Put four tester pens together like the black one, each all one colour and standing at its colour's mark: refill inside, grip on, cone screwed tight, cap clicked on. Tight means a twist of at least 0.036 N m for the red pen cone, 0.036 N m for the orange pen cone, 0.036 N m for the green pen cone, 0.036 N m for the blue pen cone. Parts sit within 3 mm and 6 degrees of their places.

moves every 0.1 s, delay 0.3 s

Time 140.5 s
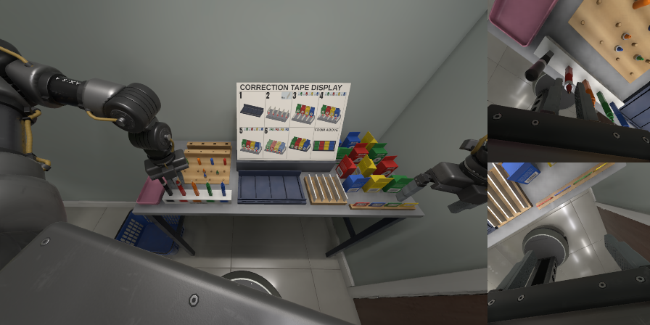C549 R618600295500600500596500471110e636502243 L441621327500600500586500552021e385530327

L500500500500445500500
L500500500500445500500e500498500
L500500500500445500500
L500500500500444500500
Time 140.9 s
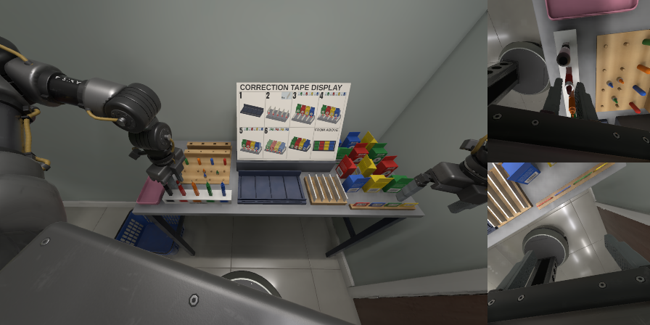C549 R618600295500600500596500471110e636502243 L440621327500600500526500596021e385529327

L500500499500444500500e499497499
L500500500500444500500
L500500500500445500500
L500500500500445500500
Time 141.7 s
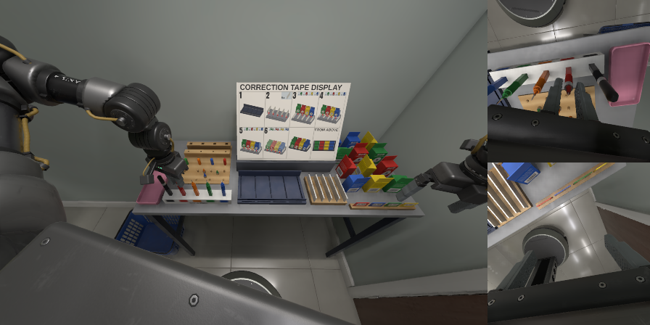C549 R618600295500600500596500471110e636502243 L440621327500600500405500531021e385528327

L500500500500500500479
hold
hold
hold
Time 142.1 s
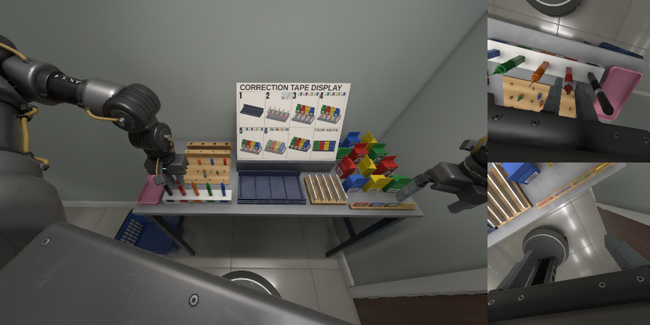C549 R618600295500600500596500471110e636502243 L440622327500600500400500501021e385528327

hold
hold
L500499499500522500500
L500499499500543500500
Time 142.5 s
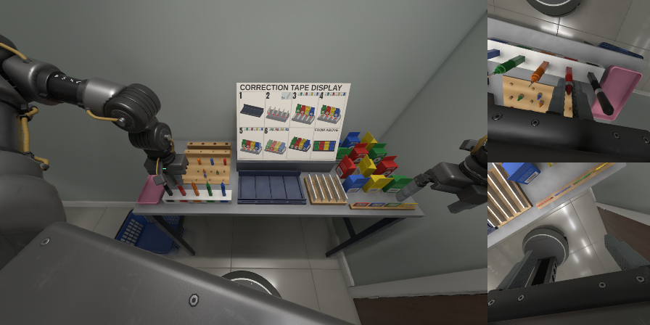C549 R618600295500600500596500471110e636502243 L440622327500600500400500501012e385528327

L500500500500555500500
L500500500500555500500e500500500
L500500500500556500500
L500500499500556500500
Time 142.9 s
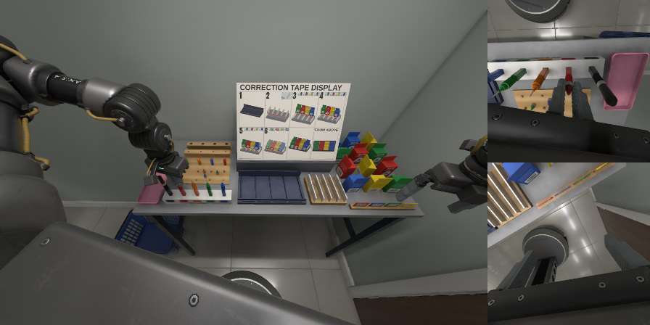C549 R618600295500600500596500471110e636502243 L440622327500600500407500537012e385528327

L500500499500557500500e499501500
L500500500500556500500
L500500500500556500500
L500500500500556500500e499501500
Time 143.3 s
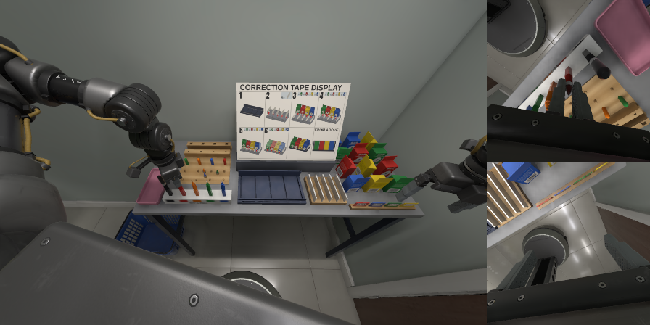C549 R618600295500600500596500471110e636502243 L440622327500600500459500591012e385529328

L500500500500556500500
L500500500499554500500
L500500500499541500500
L500500499500525500500
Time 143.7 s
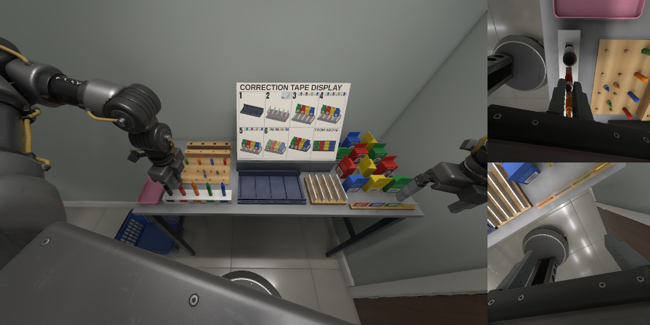C549 R618600295500600500596500471110e636502243 L440622327500600501534500594012e385529328

L500500499500514500500
L500500499500508500500
L500500500500506500500
L500500500500505500500
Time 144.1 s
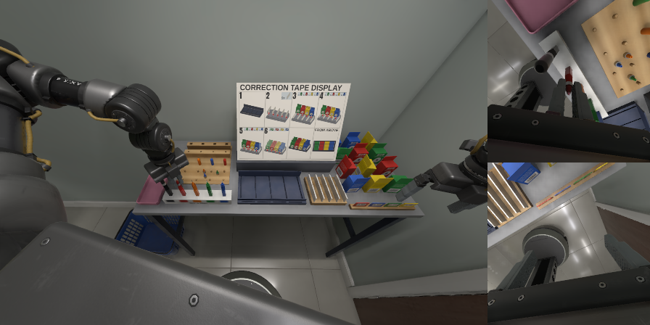C549 R618600295500600500596500471110e636502243 L441622327500600500574500567012e385530328

L500500500500505500500e499496499
L500500500500505500500
hold
L500500499500502500500
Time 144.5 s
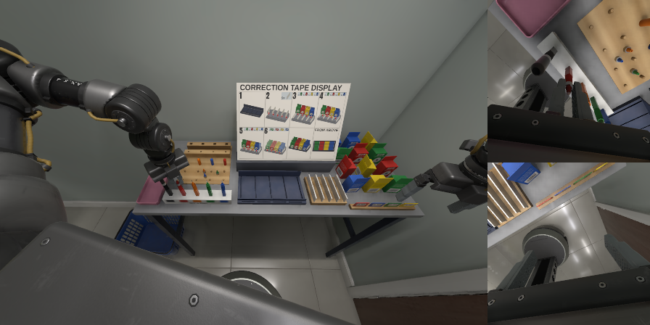C549 R618600295500600500596500471110e636502243 L441622327500600500580500561012e384531328

hold
hold
hold
hold
hold
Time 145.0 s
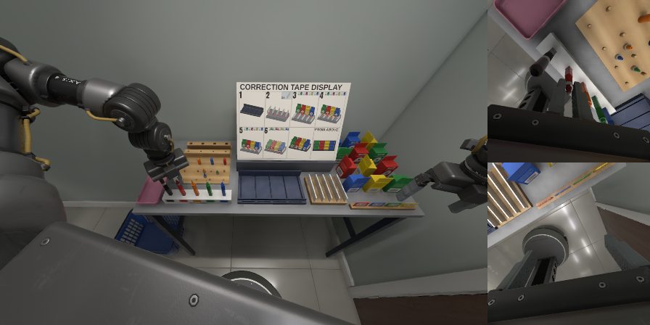C549 R618599295500600500596500471110e636501242 L440621327500600500582500557012e385529327

hold
hold
L500500500500500500513
hold
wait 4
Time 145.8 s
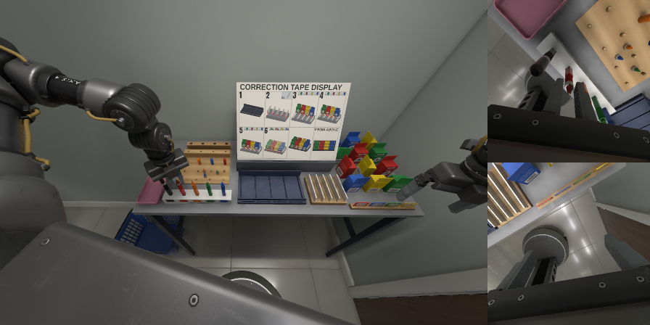C549 R618599295500600500596500471110e636501242 L440621327500600500582500558025e385529327

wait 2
L500495500500492500500
L500490500500482500500
L500482500500466500500
L500477501500452500500
L503477507500443500500e501483495
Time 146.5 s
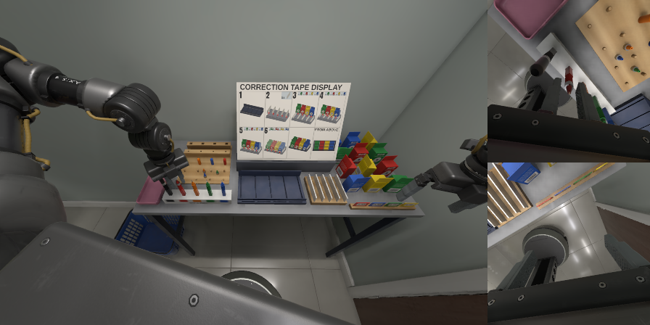C549 R618599295500600500596500471110e636502242 L441621327500600500580500560025e385529327

L506484515500440500500e506485499
L509495522499439500500e511493505
L511503526499439500500e513502510
L511509527500439500500e514505512
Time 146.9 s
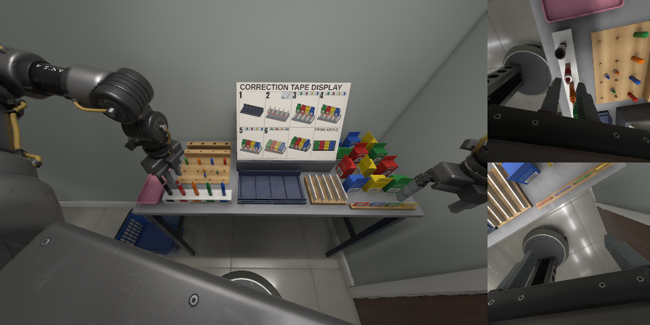C549 R618599295500600500596500471110e636502243 L441613328500600501533500594025e384524325

L510512527501440500500e516507512
L510514526501439500500e516509512
L510514525500439500500e514509511
L510516524500439500500
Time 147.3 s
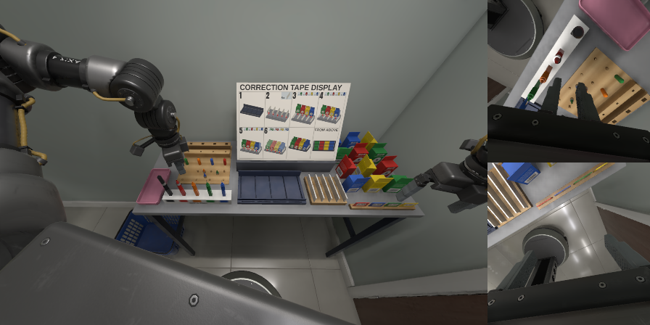C549 R618600295500600500596500471110e636502242 L445613338500600499452501588025e389523328

L509518523501439500500
L509519522501439500500
L508520521501439500500
L507522519500440500500e513517510
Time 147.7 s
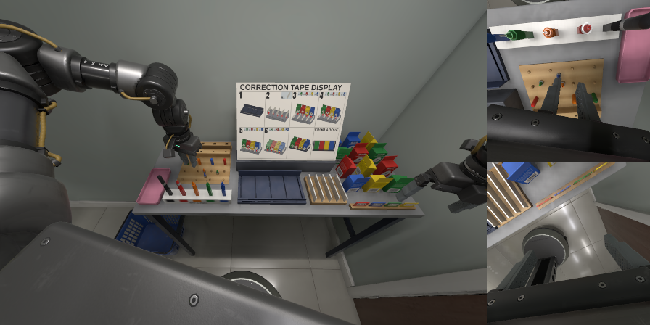C549 R618600295500600500596500471110e636502243 L449619348500600499403500523025e395527333

L506523516500444500500e513518509
L505523512501463500500e510516507
L504522508
L502515504
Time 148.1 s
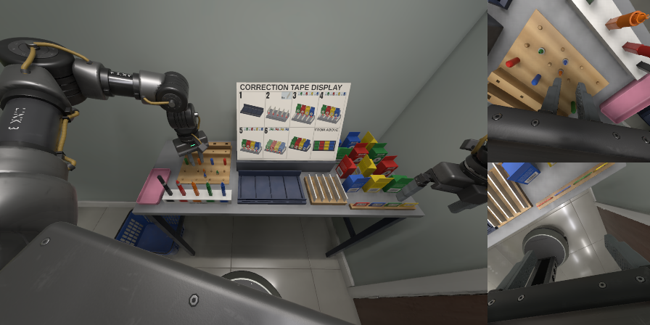C549 R618600295500600500596500471110e636502243 L452627356500600499418500443025e400534337

L500508501500500500500
L500503500
hold
hold
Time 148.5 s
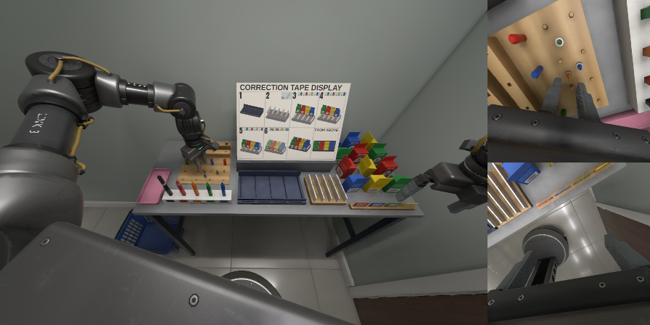C549 R618600295500600500596500471110e636502243 L454636360500600500441500419025e403540339

hold
hold
L500503500
L500508500
L500517500
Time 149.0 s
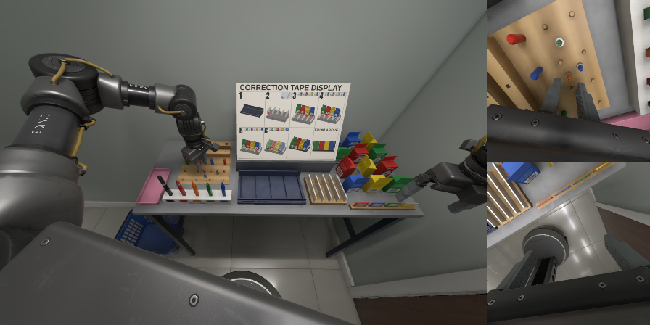C549 R618600295500600500596500471110e636502243 L454637360500600500441500419025e404541339

L500522500
L500522499
L500516500
L499510500
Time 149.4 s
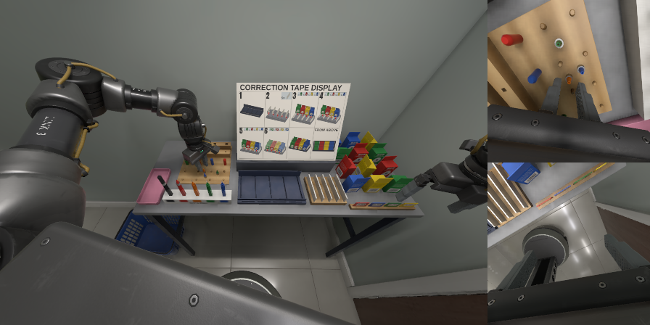C549 R618600295500600500596500471110e636502243 L454641360500600500441500419025e404543340

L500505500
hold
hold
L500500500500500500475
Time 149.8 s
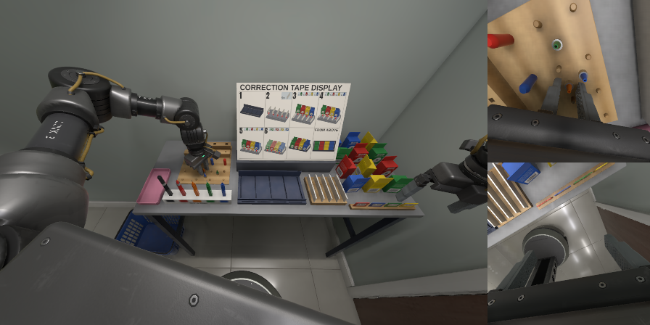C549 R618600295500600500596500471110e636502243 L454647360500600500441500419025e405547341

hold
hold
hold
hold
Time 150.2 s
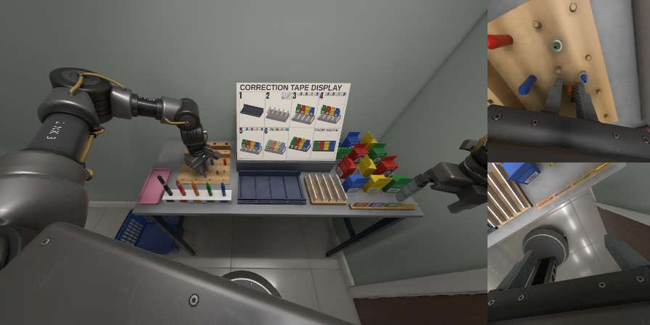C549 R618600295500600500596500471110e636502243 L454647360500600500441500419014e405548341

hold
L500492499
L500482499500497500500
L500466495500482500500e494480496
L500455490500465500500e489473493
L500450480500453500500e489468491
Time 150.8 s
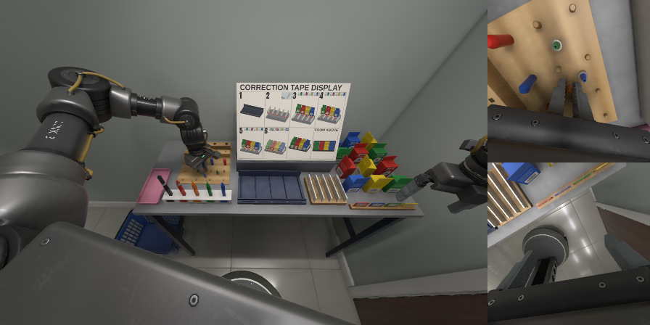C549 R618600295500600500596500471110e636502242 L454646360500600500441500419013e405547340

L500451471499448500500e489464489
L500454462499447500500e491459487
L499461457499447500500e491463486
L499468452499447500500e492472487
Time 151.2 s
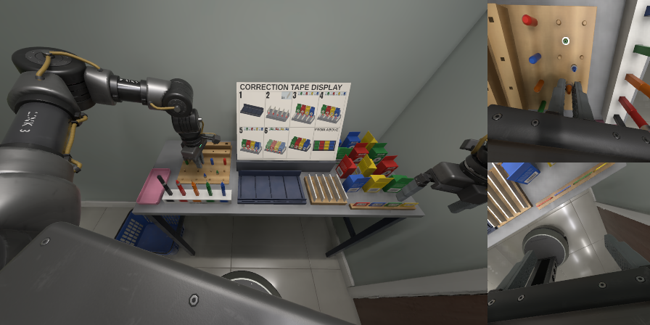C549 R618600295500600500596500471110e636502242 L454628355500600501486501401013e401538338

L499475451499449500500e494480490
L499487459499459500500e498487494
L500499471499472500500e501497500
L500505485499483500500e502502502
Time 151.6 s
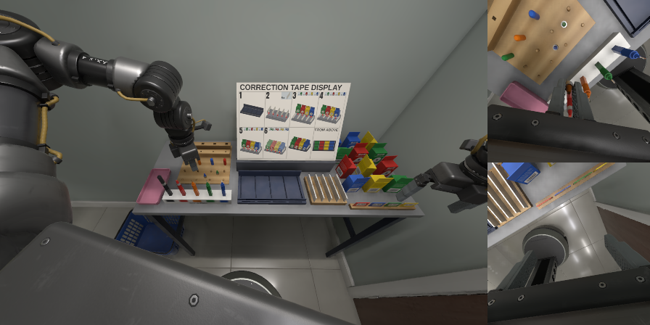C549 R618600295500600500596500471110e636502243 L454613338500600501555501417013e397524333

L500505494499491500500
L500504499
hold
hold
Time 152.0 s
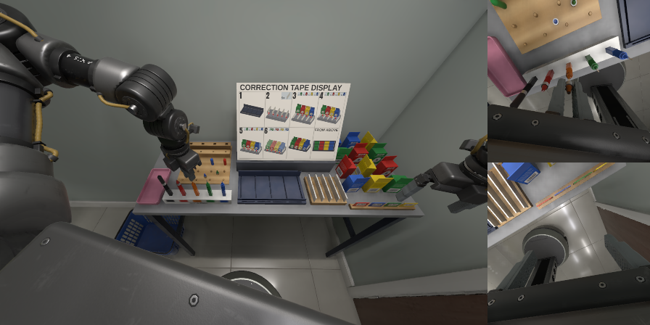C549 R618600295500600500596500471110e636502243 L453612328500600501581500442013e397521332

hold
hold
L500504500
L500509500
L500514500
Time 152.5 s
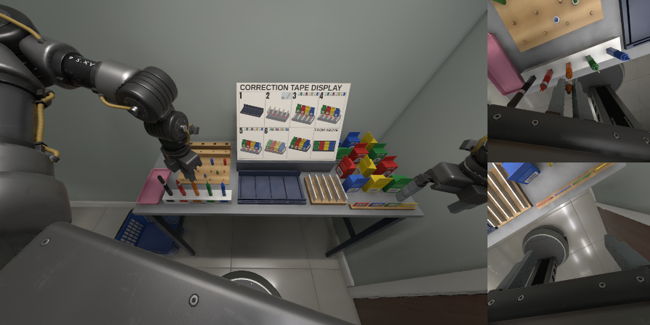C549 R618600295500600500596500471110e636502243 L454613327500600500582500443013e397522332

L500515500
L499513500
L499509500
L500507499
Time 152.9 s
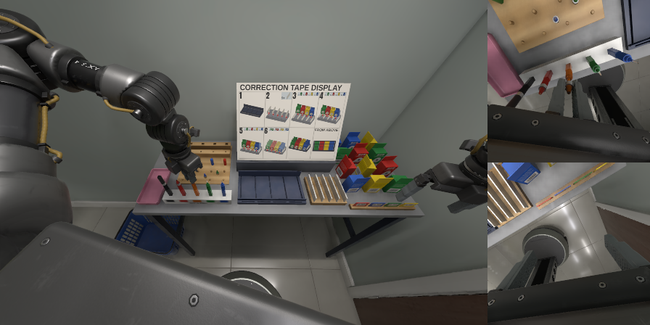C549 R618600295500600500596500471110e636502243 L454616327500600500582500443013e398524333

L500505499
L500503500
hold
L500501500
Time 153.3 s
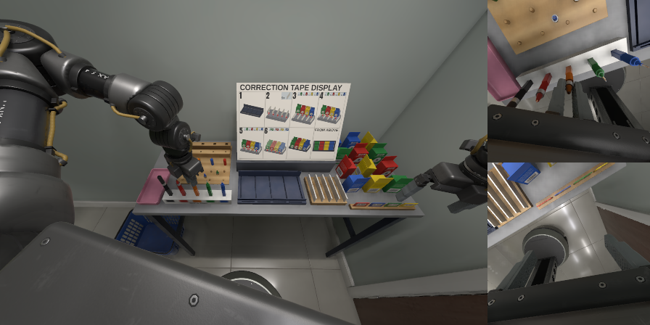C549 R618600295500600500596500471110e636502243 L453620327500600500582500443013e398527334

hold
hold
L500501500500522500500
L500501500500545500500e499500500
L500501500500558500500
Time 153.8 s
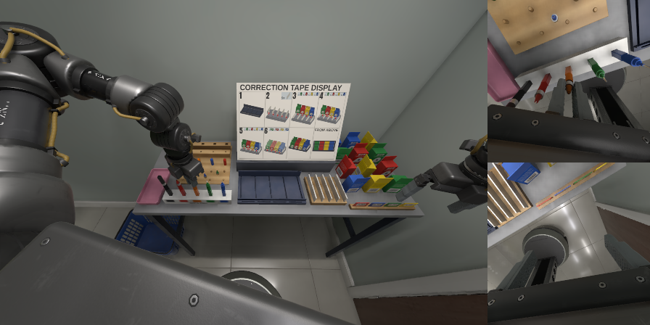C549 R618600295500600500596500471110e636502243 L453621327500600500582500443013e399528335

L500501500500560500500
L500501500500560500500e499503501
L500501501500561500500
L500501501500560500500e499501500
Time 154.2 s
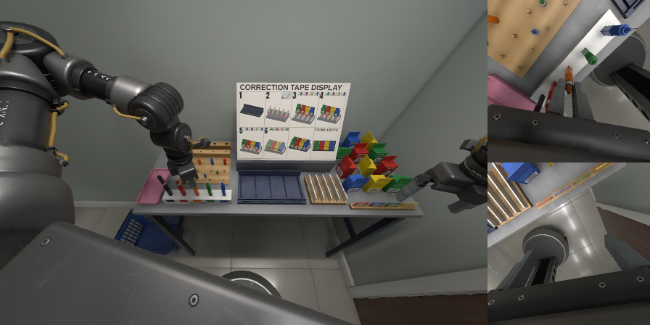C549 R618600295500600500596500471110e636502243 L453621327500600500537500407013e399528335

L500501500500560500500
L500501500500560500500
L500501500500560500500e499502501
L500501500500560500500
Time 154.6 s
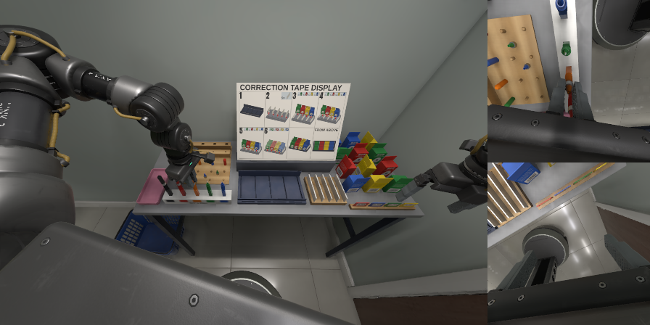C549 R618600295500600500596500471110e636502243 L453621328500600500457500410013e398529335

L500501500500560500500e499499500
L500501500500560500500
L500501500500560500500
L500501500500560500500e499503501
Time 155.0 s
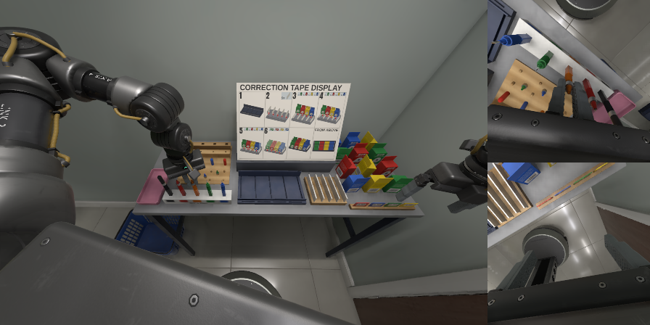C549 R618600295500600500596500471110e636502243 L454621327500600500405500470013e398529335

L500501500500559500500e502495500
L500501500500559500500e503489499
L500501500500559500500
L500501500500560500500
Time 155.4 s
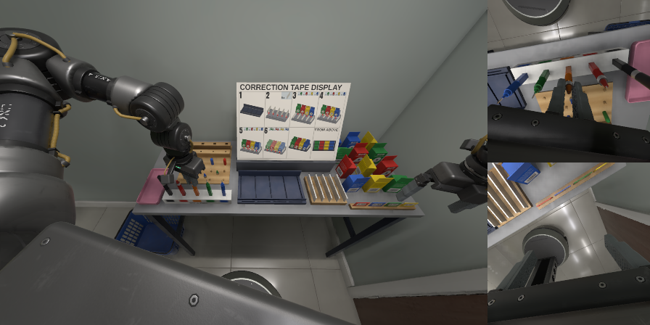C549 R618600295500600500596500471110e636502243 L454621328500600500413500550013e398530335

L500501500500559500500e500501500
L499501500500560500500
L500501499500560500500
L500501499500559500500e500503501
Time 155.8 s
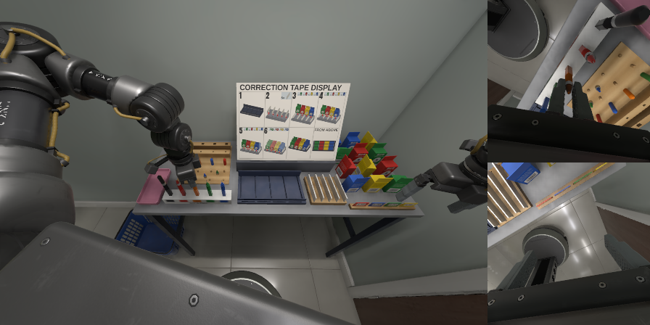C549 R618600295500600500596500471110e636502243 L454621328500600500476500597013e399528335

L500501500500560500500
L499501500500559500500e500499499
L499501500500560500500
L499501500500559500500
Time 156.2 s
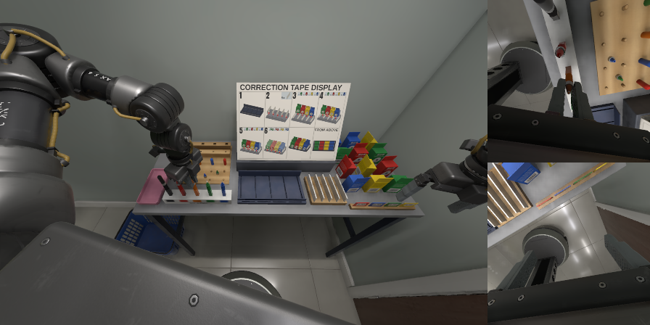C549 R618600295500600500596500471110e636502243 L454621327500600500555500584013e399528335

L500501500500556500510
L500501500500537500508
L500501500500516500500
hold
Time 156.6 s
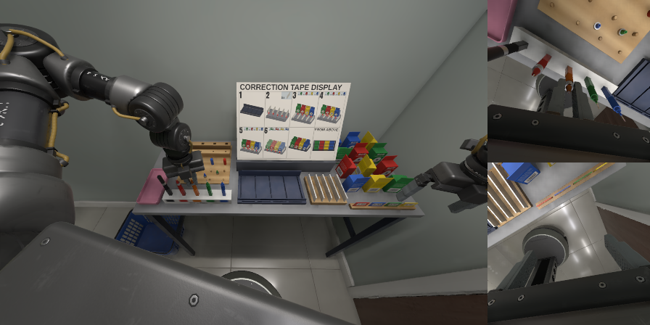C549 R618599295500600500596500471110e636502243 L453621327500600500598500518013e398528335

hold
hold
L500500500500477500500e502496500
L500500500500454500500
L500499500500441500500
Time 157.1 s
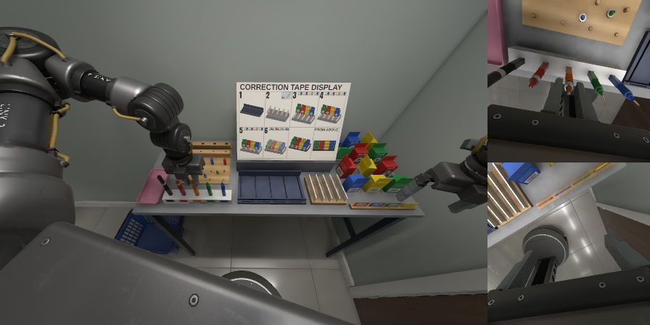C549 R618599295500600500596500471110e636501242 L454621327500600500600500494021e398529335

L500499500500440500500
L500499500500440500500e500498500
L500500500500440500500
L500500500500440500500e502497500
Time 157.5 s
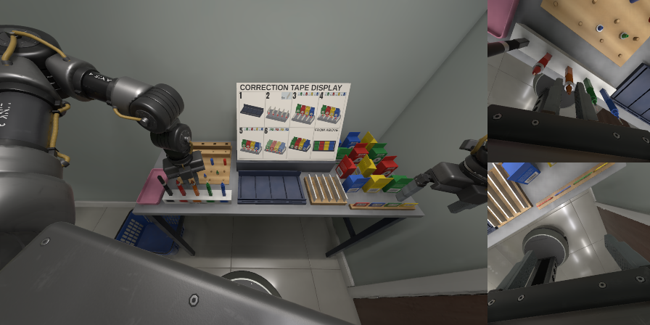C549 R618600295500600500596500471110e636502243 L454622327500600500591500543021e398529335

L500500500500440500500
L500500501500440500500e501496499
L500500500500440500500
L500500500500439500500
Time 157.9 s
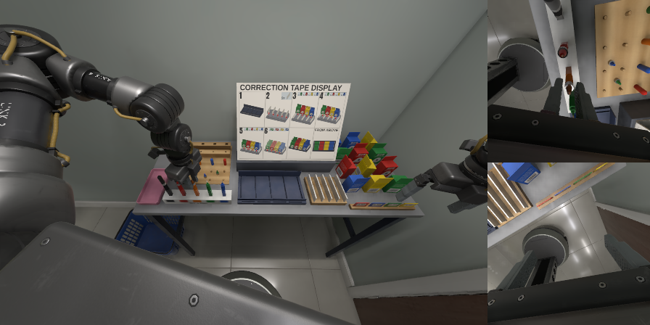C549 R618600295500600500596500471110e636502243 L454622327500600500530500595021e399529335

L500499499500440500500e500499500
L500500500500440500500
L500500500500440500500e501495499
L500500500500440500500
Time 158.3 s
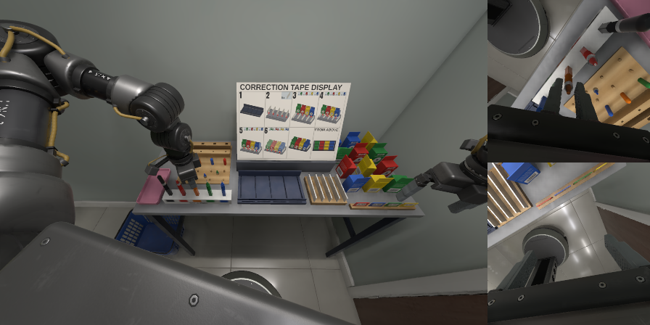C549 R618600295500600500596500471110e636502243 L454621327500600500450500587021e399527335

L500499500500440500500
L500499500500440500500
L499500500500440500500e501498500
L499500500500440500500
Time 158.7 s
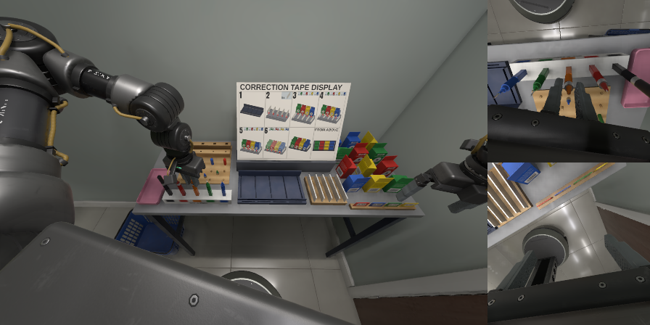C549 R618599295500600500596500471110e636502242 L454621327500600500402500522021e399526334

L500500500500440500500
L501500499500439500500e502498500
L500500499500439500500
L500499500500440500500
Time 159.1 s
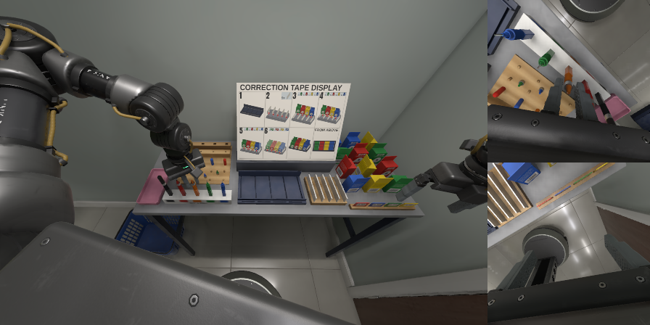C549 R618600295500600500596500471110e636502243 L453621327500600500418500443021e399526334

L500500500500440500500e501498500
L500500500500440500500
L500500500500440500500
L500500500499440500500e500497499
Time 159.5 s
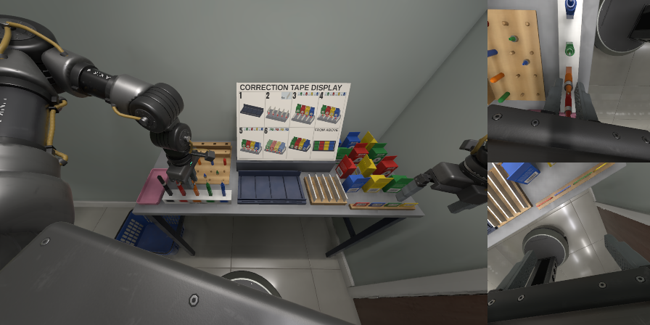C549 R618600295500600500596500471110e636502243 L453621327500600500487500401021e399526334

L500500500499444500500
L500499500500463500500
L500499500500484500500
hold
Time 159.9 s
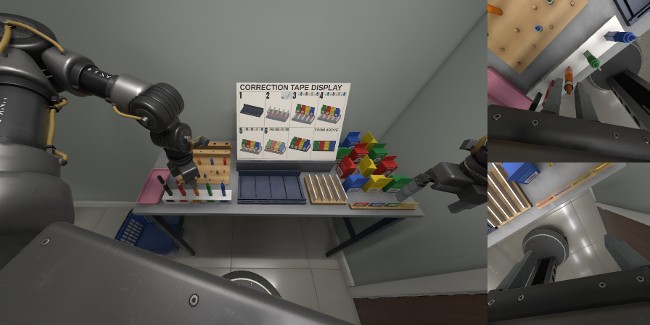C549 R618600295500600500596500471110e636502243 L454621327500600500564500423021e400525334

L500500500500500500479
hold
hold
hold
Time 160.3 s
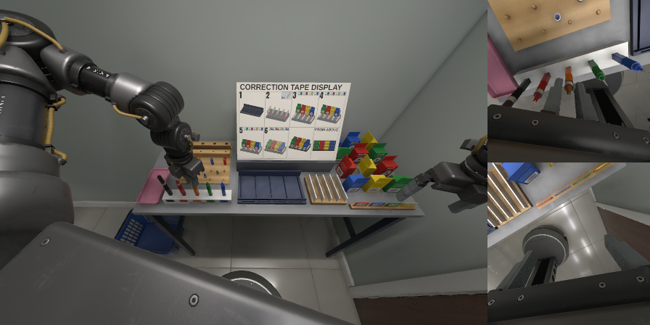C549 R618599295500600500596500471110e636501242 L454621327500600500585500448021e400524334

hold
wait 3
L500500500500523500500
L500500500500546500500e499501501
L500500500500559500500
